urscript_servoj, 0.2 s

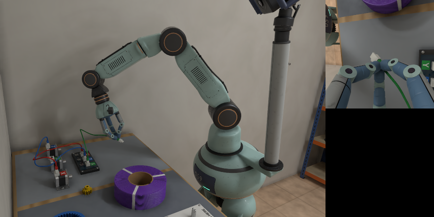R joints 29 26 90 13 79 -1, 382 -177 134, -28 31 -91, 77 -50 -40, 0, tips 0 -6 145, 8 4 146, -7 3 146. Torso joints 202. Base. Camera 717 724 552, -50 -82 -29, -86 51 6
servoj([0.5054, 0.4521, 1.5720, 0.2218, 1.3730, -0.0109])
rq_move(255)
set_thumb([0.000, -0.006, 0.145])
set_index([0.008, 0.004, 0.146])
set_middle([-0.007, 0.003, 0.146])
set_torso([0.202])
set_base([0.000, 0.000, 0.0000])

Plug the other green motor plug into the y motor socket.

servoj([0.4744, 0.3793, 1.5726, 0.2328, 1.2581, -0.0837])
set_thumb([0.000, -0.003, 0.144])
set_index([0.002, 0.001, 0.143])
set_middle([-0.001, 0.001, 0.142])
